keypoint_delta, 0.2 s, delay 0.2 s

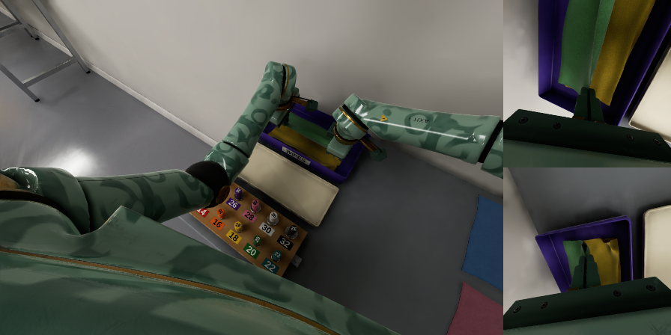R 261 512 374, 23 93 29, -55 37 -75, 2. L 107 515 489, 22 93 29, -56 36 -75, 2. Base. Camera 579, 0 86 52, 100 0 0

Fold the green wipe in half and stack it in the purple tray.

R495515492489507486493502492 L495515493494502490489508484 B500500500
